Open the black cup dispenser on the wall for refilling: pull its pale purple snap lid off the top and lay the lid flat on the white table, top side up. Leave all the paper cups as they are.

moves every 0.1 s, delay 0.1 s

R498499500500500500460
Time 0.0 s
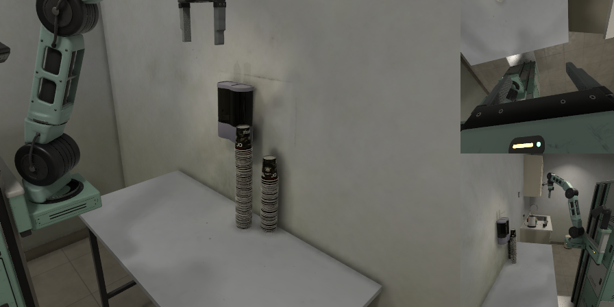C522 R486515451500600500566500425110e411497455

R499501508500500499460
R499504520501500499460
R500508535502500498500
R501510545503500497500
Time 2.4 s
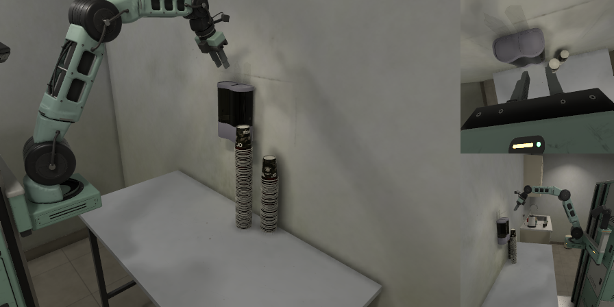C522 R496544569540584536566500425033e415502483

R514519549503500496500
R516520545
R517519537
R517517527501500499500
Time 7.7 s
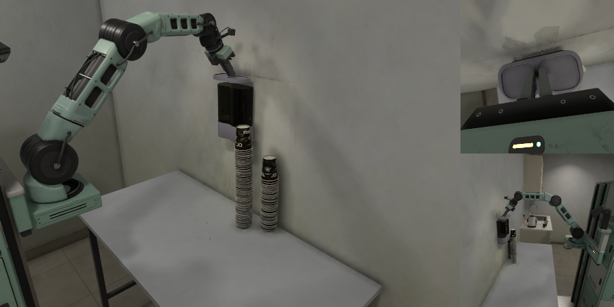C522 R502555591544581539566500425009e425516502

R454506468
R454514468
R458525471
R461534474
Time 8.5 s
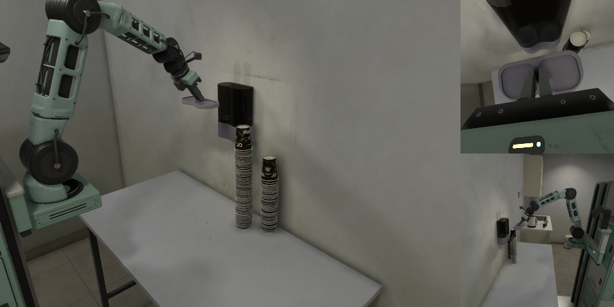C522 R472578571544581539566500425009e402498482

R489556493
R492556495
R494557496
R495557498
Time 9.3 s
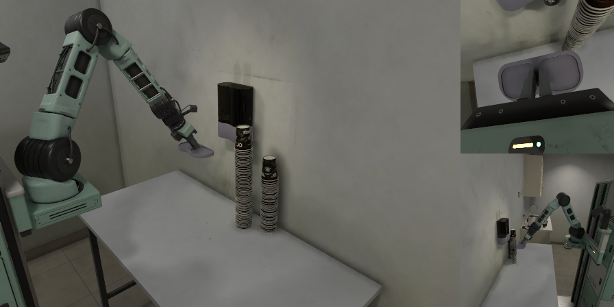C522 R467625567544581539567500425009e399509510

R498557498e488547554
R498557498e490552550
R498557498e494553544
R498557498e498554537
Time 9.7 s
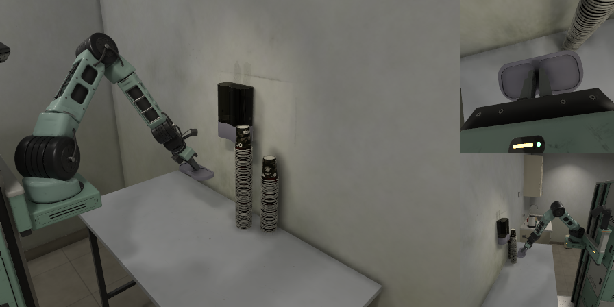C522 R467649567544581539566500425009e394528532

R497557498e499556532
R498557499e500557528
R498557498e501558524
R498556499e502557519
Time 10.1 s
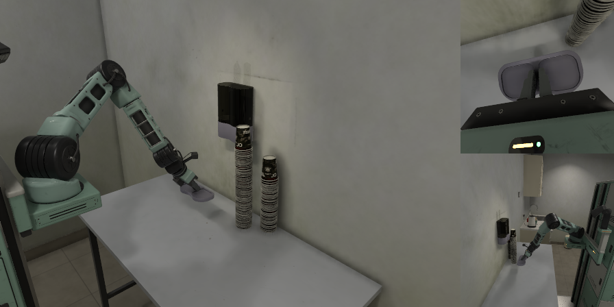C522 R466673567544581539566500425009e394551545

R498554499e500557515
R499549499e502551510
R499542499e503541506
R499533499e503534503
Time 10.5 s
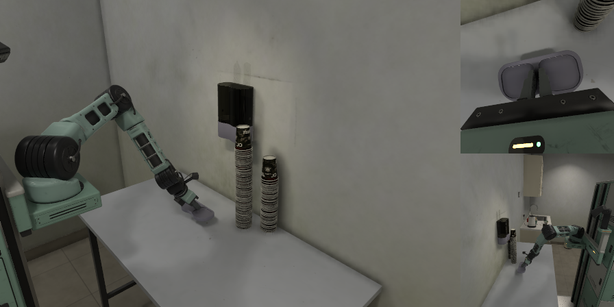C522 R466697566544581539566500425009e395577552

R499523499e500525502
R499515499
R499509499
R499507500
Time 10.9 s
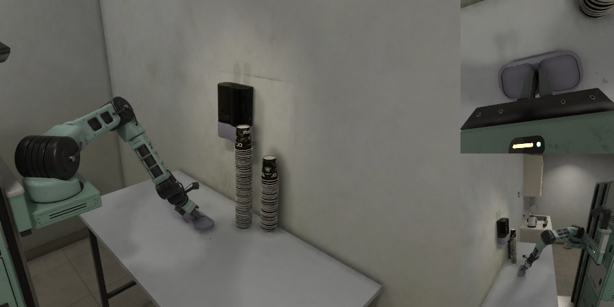C522 R466704566544581539566500425009e395584553

R499504500
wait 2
R499499499500500500519
R499498499
hold
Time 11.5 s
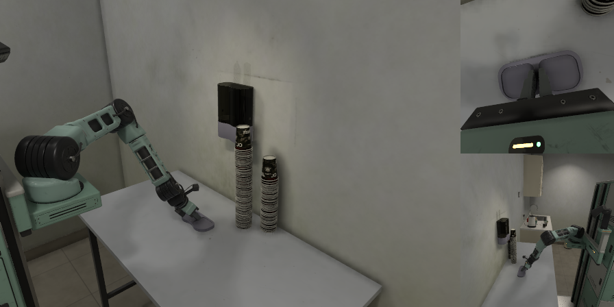C522 R466706566544581539566500425009e395586553

hold
hold
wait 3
R499486499500500500540
R498472498500500500540
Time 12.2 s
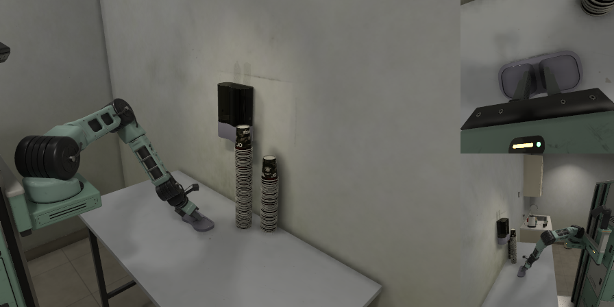C522 R466705566544581539566500425028e395586553

R494458495500500500540
R489452490500500500540e489454495
R483450485500500500540e483454493
R479455482500500500540e480457492
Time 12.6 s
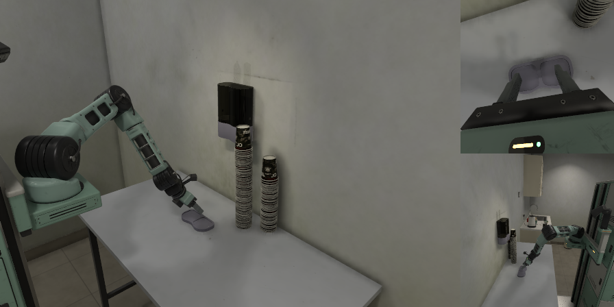C522 R464691564544581539566500425068e393571552

R481464484500500500522
R486475488
R492487493
hold
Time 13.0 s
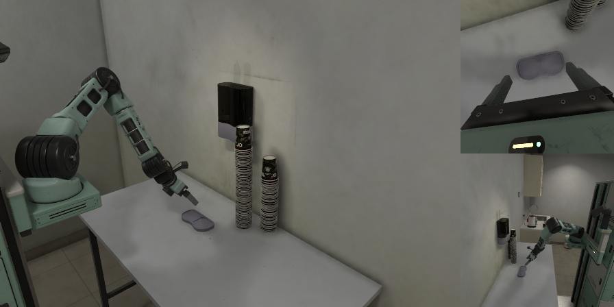C522 R457676558544581539566500425110e387556549

hold
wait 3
R500499500
hold
hold
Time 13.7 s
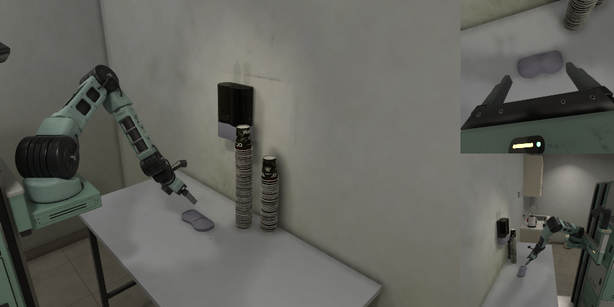C522 R456675558544581539566500425110e386555548

hold
hold
hold
hold
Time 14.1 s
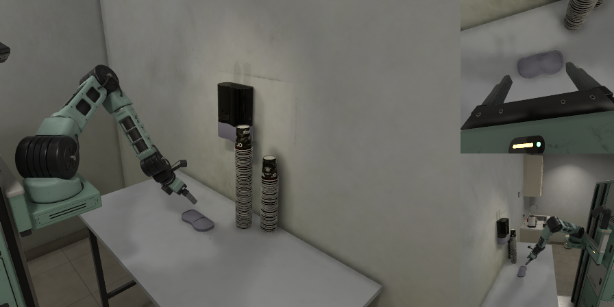C522 R456675558544581539566500425110e386555548

hold
hold
hold
hold
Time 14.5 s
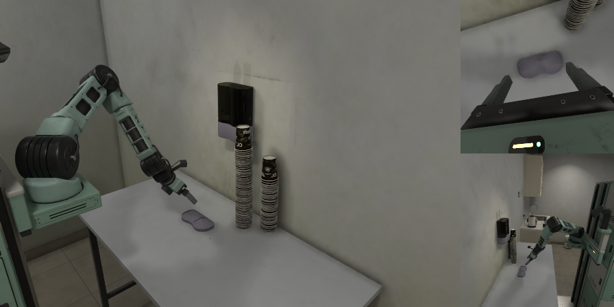C522 R456675558544581539566500425110e386555548

done
